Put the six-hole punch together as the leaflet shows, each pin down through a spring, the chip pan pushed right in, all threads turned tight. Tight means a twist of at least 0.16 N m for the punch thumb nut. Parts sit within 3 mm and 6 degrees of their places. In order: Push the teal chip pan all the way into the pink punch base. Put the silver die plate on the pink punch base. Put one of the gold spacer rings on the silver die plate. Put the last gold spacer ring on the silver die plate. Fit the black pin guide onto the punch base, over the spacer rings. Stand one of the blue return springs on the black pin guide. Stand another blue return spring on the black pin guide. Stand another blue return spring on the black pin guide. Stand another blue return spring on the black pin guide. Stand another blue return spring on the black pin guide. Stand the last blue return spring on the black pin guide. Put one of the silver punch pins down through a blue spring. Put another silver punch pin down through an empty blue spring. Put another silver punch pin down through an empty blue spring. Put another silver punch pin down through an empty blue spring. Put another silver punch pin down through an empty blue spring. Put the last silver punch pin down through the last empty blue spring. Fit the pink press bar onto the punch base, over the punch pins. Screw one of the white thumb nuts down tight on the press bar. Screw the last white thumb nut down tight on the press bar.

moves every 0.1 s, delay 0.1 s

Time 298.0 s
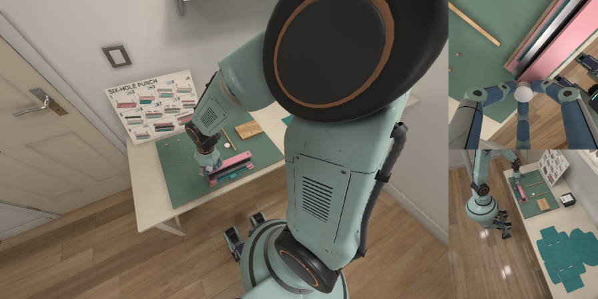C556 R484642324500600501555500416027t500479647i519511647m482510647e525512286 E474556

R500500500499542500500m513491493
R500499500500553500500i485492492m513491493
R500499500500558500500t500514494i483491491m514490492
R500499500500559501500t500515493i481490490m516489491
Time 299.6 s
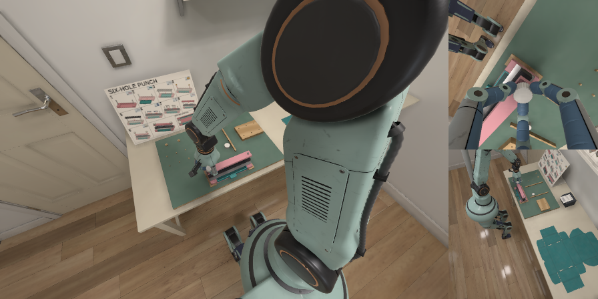C556 R484642324500600500465500594023t500481646i516510646m483509646e524512286 E474556

R500499499500559500500
R500499499500559500500
R500499499500559501500
R500499500500558500500
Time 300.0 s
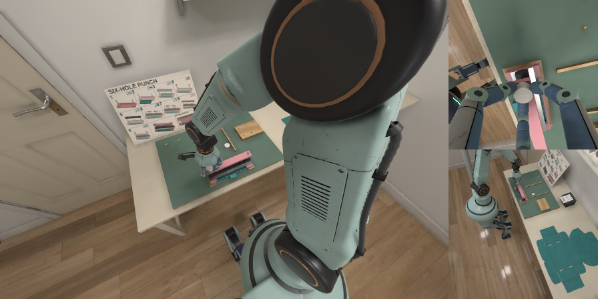C556 R484642324500600500552500585023t500481646i516510647m483510646e524512286 E474556

R500499500500558500500i482488489
R499499499500560500500
R499499499500559501500
R500499500500556501500
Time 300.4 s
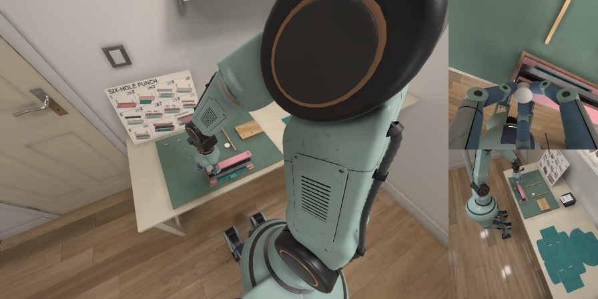C556 R484642324500600500599500513023t500481646i517510647m483510646e524512286 E474556

R500499500500547500500
R499499500500535500500
R499499500500519500500
hold
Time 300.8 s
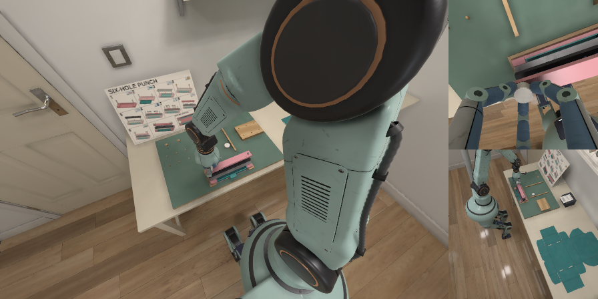C556 R484643324500600500587500451023t500481646i517510647m483510646e524512286 E474556

hold
Rt500512495i486491493m513490493
Rt500504498i495497498m505497498
R500499500500499501500t500499500i501500500m499500500
Rt500497500i502501500m497501500
R500499500500499500500t500495500i504502500m496502500
